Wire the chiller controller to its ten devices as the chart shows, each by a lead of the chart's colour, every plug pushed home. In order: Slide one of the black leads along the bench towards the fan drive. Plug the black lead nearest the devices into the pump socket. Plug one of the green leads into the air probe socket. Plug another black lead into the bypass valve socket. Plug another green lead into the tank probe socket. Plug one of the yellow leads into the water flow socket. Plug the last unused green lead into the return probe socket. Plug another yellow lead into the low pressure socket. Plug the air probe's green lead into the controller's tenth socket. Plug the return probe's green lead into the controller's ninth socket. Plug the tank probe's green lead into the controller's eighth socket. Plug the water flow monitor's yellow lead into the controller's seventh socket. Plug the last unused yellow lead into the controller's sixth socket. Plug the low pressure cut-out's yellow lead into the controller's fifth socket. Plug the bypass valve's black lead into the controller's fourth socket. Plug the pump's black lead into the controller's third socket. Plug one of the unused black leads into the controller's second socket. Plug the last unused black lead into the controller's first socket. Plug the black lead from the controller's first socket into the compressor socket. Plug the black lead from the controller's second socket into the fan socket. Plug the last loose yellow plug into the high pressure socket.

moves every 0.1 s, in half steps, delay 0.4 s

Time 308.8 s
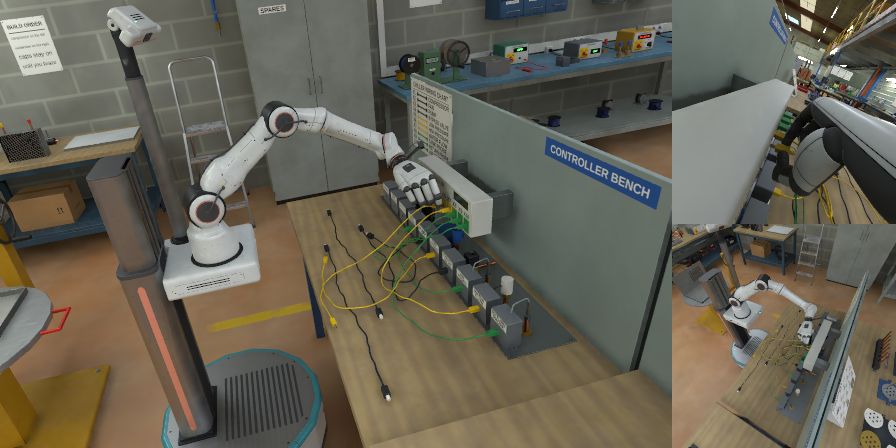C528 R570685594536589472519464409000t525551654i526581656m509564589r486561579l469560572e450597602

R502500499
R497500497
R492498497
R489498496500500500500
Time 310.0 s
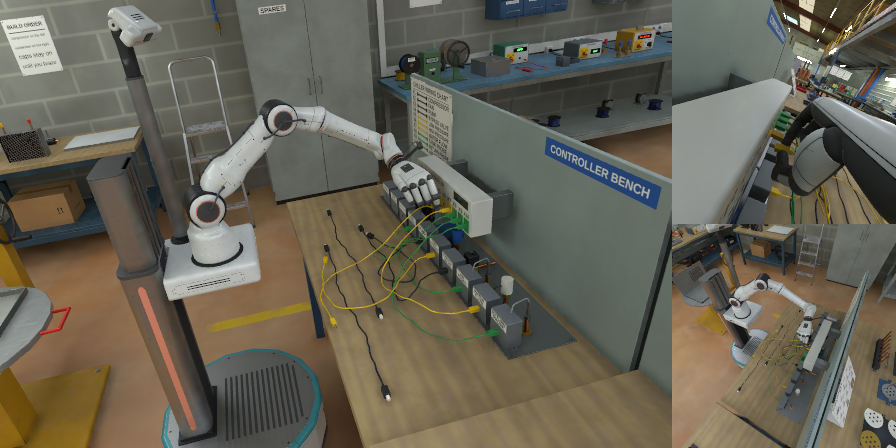C528 R568684593536589472519463409000t526551654i526581656m509564587r486562578l468560571e449595602

R499498498501498492500
R500500500502496487500r500499501l501499501
R500500500504494486500
R500500500504494486500
R499498498504496489500
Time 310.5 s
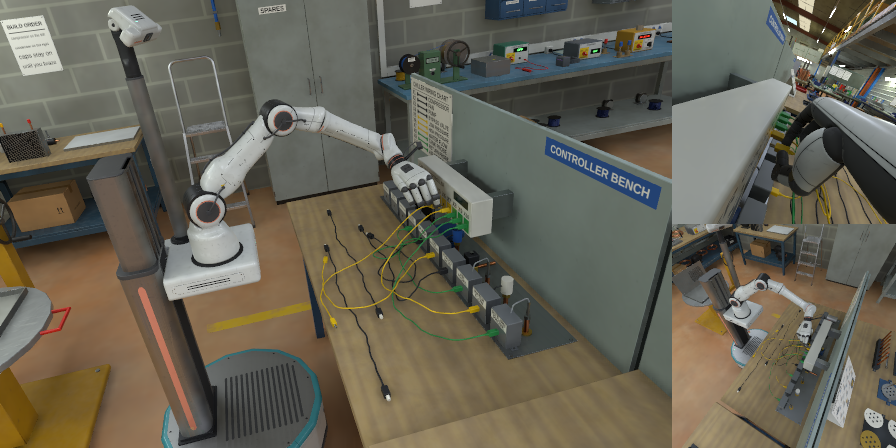C528 R569684593539588472518463409000t526551654i526581656m509564588r486562578l469560571e448595602

R502500499502498493500
R502498499500498497500
R503498500
R504498499
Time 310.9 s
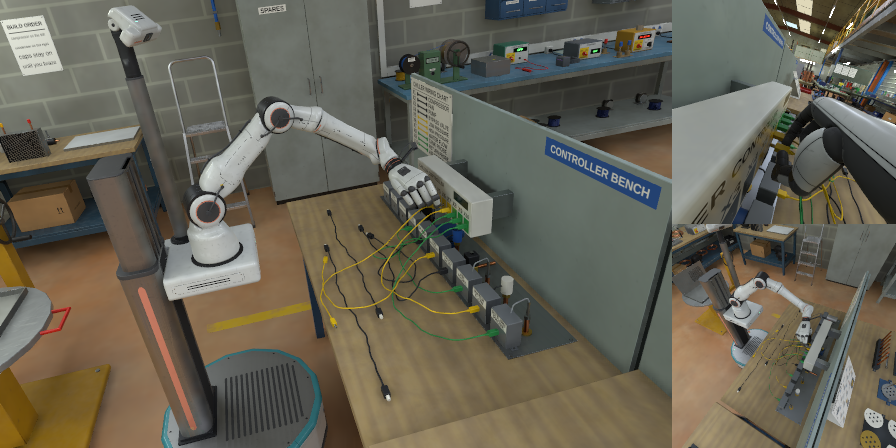C528 R570685594548584476518463409000t526551654i526581656m509564588r486561579l469559572e447592601

hold
R503498497
R502498499t502510495i502492496
Rt502513494i502490495
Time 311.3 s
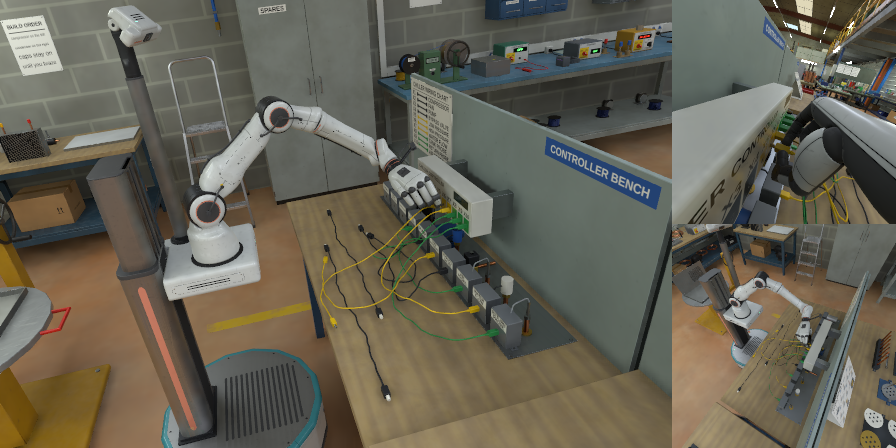C528 R571685594549584476519463409000t526551654i526581656m509564588r486561579l469559572e447593601

Rt502515493i502488494
Rt502516492i502486493
Rt503518491i503484492
Rt503519490i503483491
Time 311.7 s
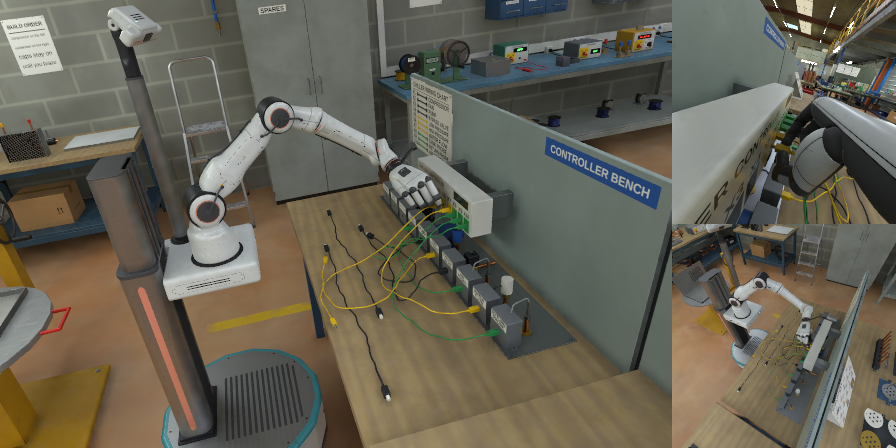C528 R571685594549584476519463409000t526552654i526581656m509564588r486561579l469559572e447593601

R502498499t504520490i504482491
hold
R503498500
Ri497481489
hold
R501500502500500500500
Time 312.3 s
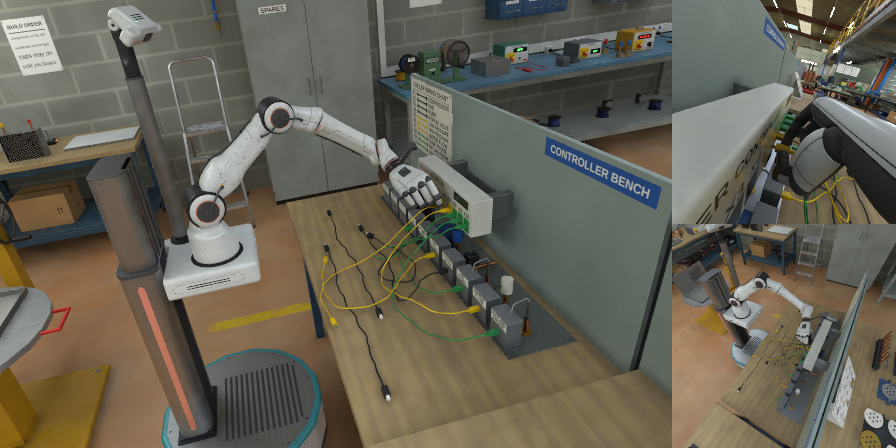C528 R571684594549584476518463409000t526553653i533581657m509564588r486561579l469559572e447593601

Rt505518491i503483491
Rt505520489i504482490
hold
Ri503481490
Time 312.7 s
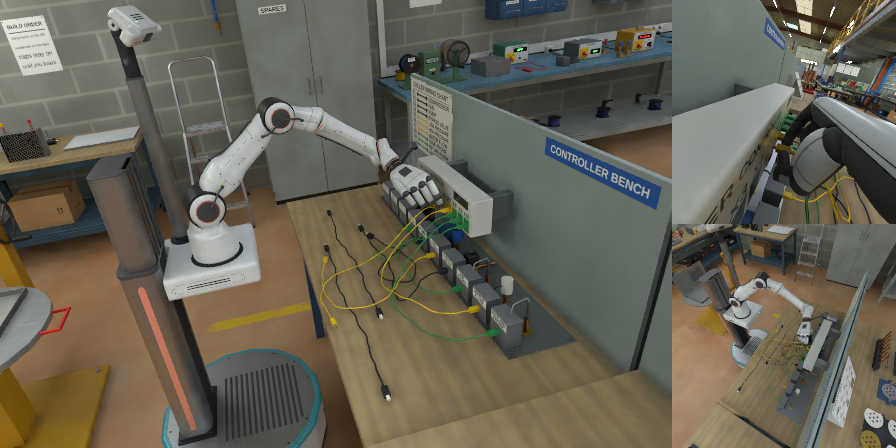C528 R572685595549584476518463409000t525552654i526582657m509564588r486561579l469559572e447593601

Rt504518490i499480489
hold
R504498505500504500500
R504498502500510500500t506518491i502483490
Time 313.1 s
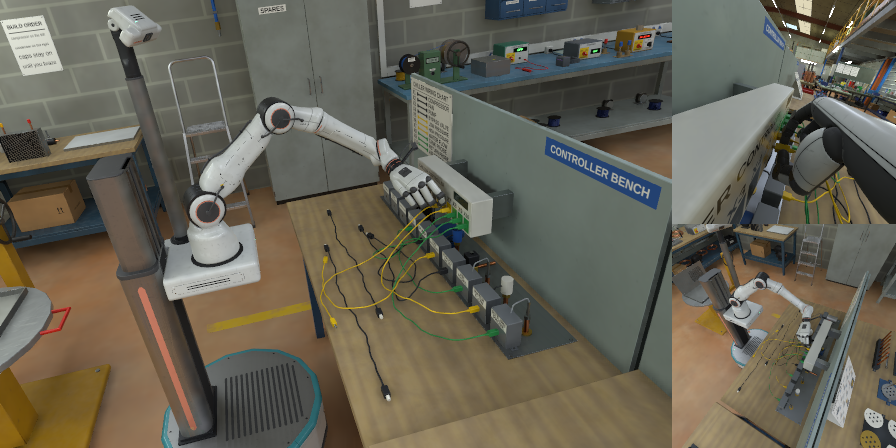C528 R571685594549584476518463409000t526553653i533581657m509564588r486561579l469559572e447593601

R507498502500512500500t506515493i503486493r499501499
R511498504500510500500t506517492i503484492
R513498502500508500500t506519491i504482490
R513498502t506519490
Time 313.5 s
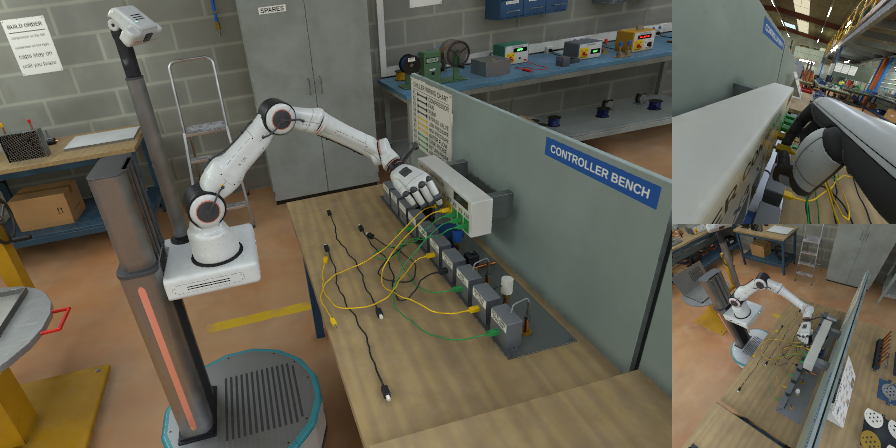C528 R572685595549584475515463408000t524552653i526582657m509564588r486561579l469559572e449595602

R517498504i503481489
R515498502i500480488
Rt502518491
hold
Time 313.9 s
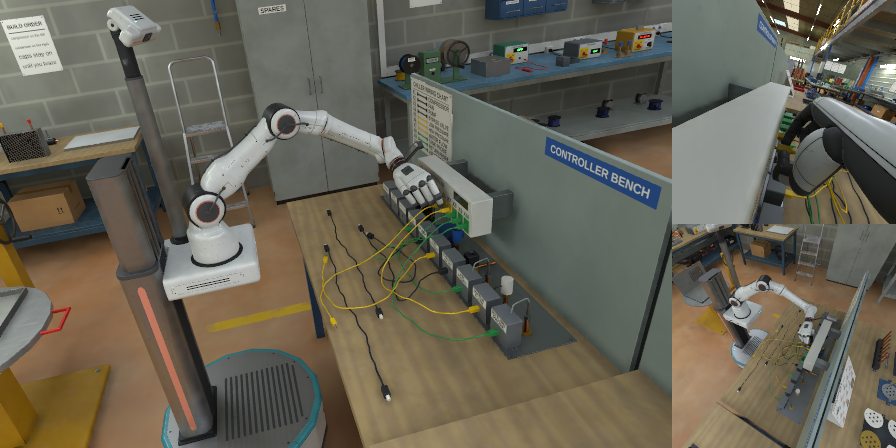C528 R573685595547584472509463407000t525553653i530582657m509564588r485562579l469559572e451599603

R507498502
hold
hold
hold
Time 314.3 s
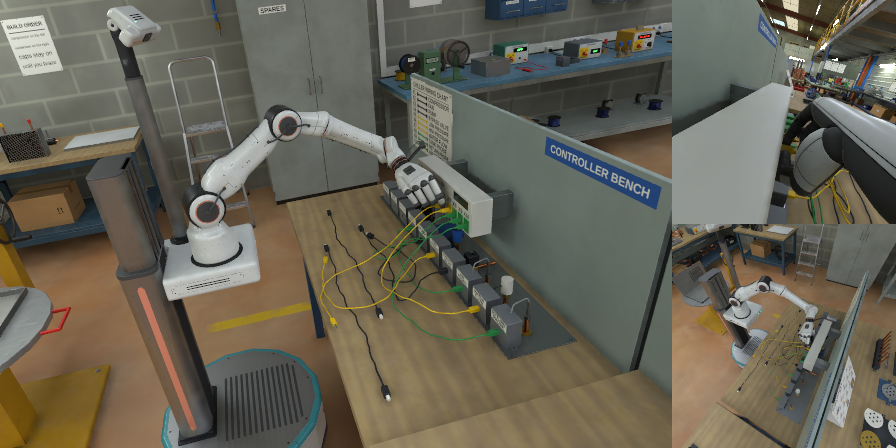C528 R574685595547584472509463407000t522553653i525582657m509564588r485562579l469559572e452600604

R503498500
R500498497t504513494i503484491
Rt501505498i501494497
Rt500499500i500501500l500500501
Rt500499500l500500501
R499496498t501499500i500501500l501500500
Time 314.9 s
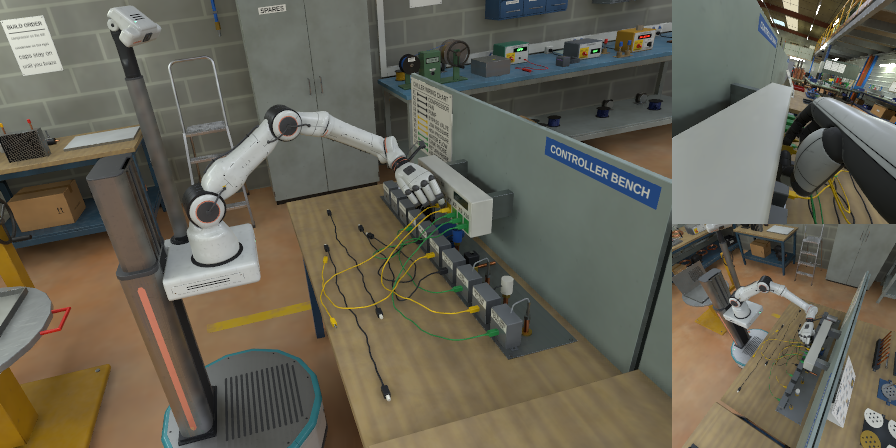C528 R574685595547584472509463407000t522553653i526582657m509564588r485562579l469559572e452600603

R494490500l501500500
R489484502
R481474503
R474470504
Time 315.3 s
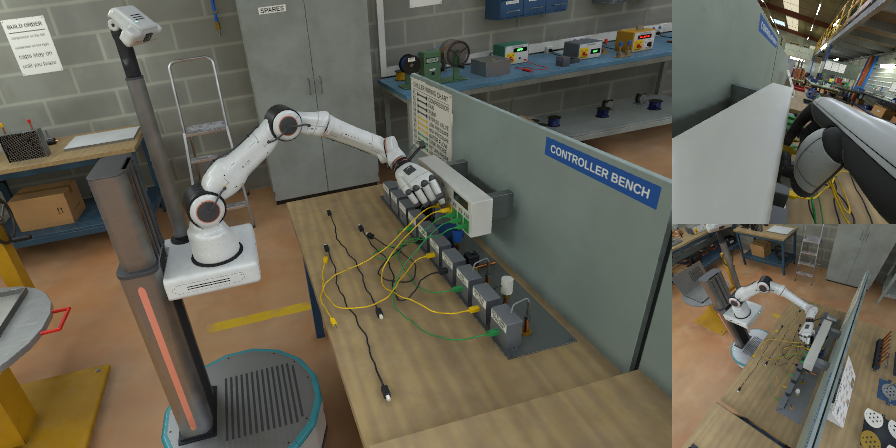C528 R575685595547584472510463407001t521551653i525584657m509564588r485562579l468559573e452600603

R464470502i500501500m500499505r500498503l501498503
R452474500t501497501i499503500m500499508r500498505l501497504
R435474496500502503500t501493501i499506499m500499508r500497510l501498507
R419474496t502493501m500500509r500500506l501499504
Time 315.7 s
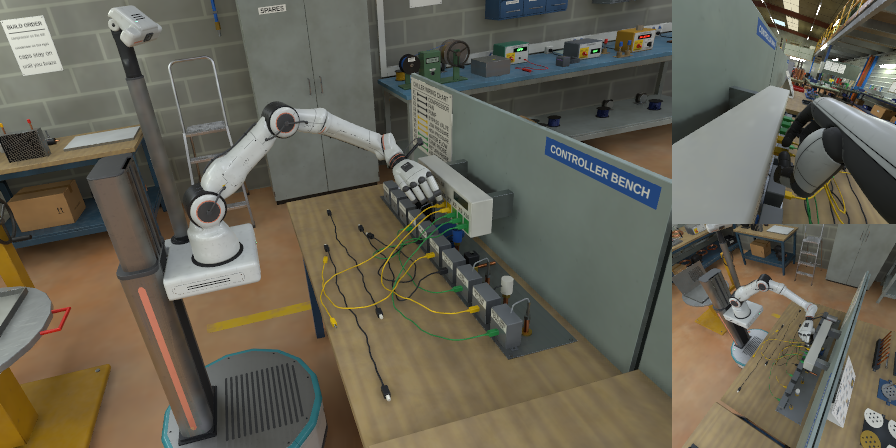C528 R571680596547584472510463407002t522551653i525584657m509564588r485562579l469559572e449596603

R410474494m500502505r500500505l501500503
R406474492m500500503r500500503l501500502
R408474492m500500503l500500502
R411474493r500500503l500500502
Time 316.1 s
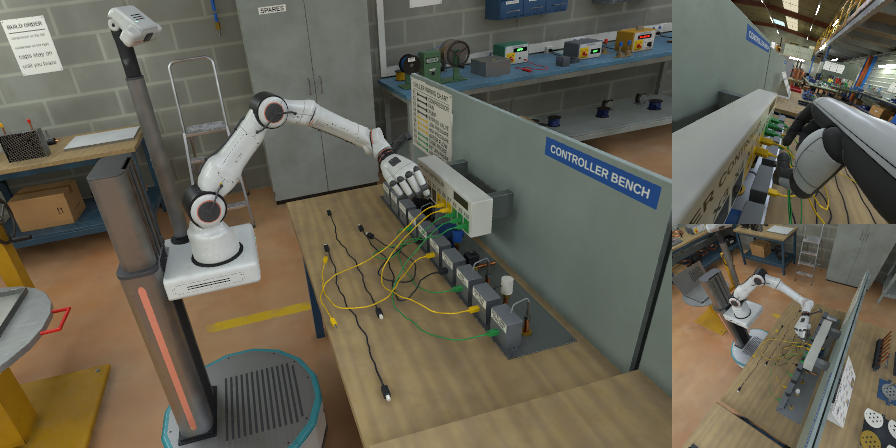C528 R558675596547584472510464407009t523545654i525589656m509563598r486559588l469556579e439585601

R422478493r500499502l500500502
R437482494498500501500m499499502r500499502l501500502
R459488496l501500502
R475492495500502500500m500499502r500499501l501500502
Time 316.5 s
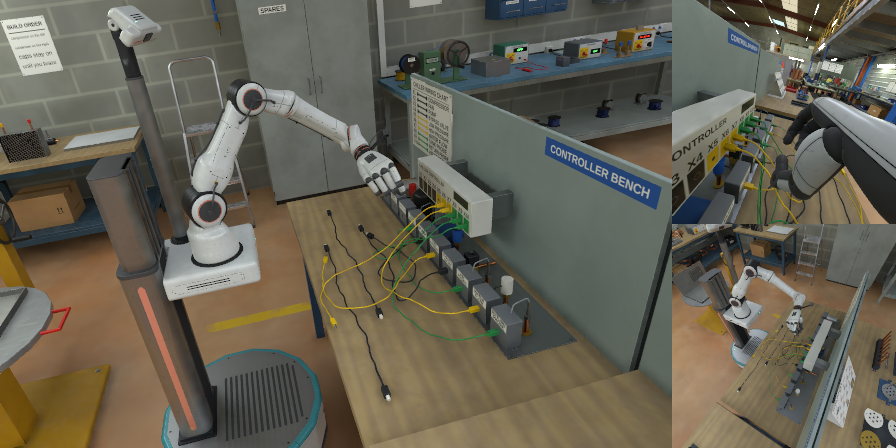C528 R541670595547584472510464407012t524543654i525590656m509563602r486559591l469556581e429577598

R487496498
hold
R499500498
hold
